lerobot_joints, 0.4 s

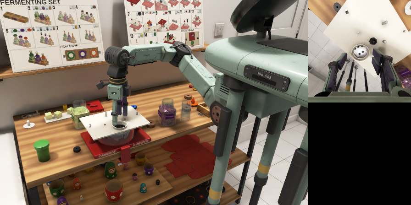R joints 4 113 -75 109 -64 95 64, 466 361 143, 1 1 -100, 72 -70 0, 70. Torso joints 619. Base. Camera -340 696 632, 76 -47 -44, -52 -86 3
{"j1.pos": 3.7, "j2.pos": 113.0, "j3.pos": -74.8, "j4.pos": 109.0, "j5.pos": -63.8, "j6.pos": 95.4, "j7.pos": 64.0, "grip.pos": 58, "t1.pos": 618.8, "forward.pos": 0.0, "left.pos": 0.0, "turn_left.pos": 0.0}

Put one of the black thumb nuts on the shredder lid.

{"j1.pos": -9.9, "j2.pos": 113.1, "j3.pos": -79.7, "j4.pos": 92.5, "j5.pos": -67.0, "j6.pos": 98.6, "j7.pos": 50.0, "grip.pos": 58, "t1.pos": 618.8, "forward.pos": 0.0, "left.pos": 0.0, "turn_left.pos": 0.0}
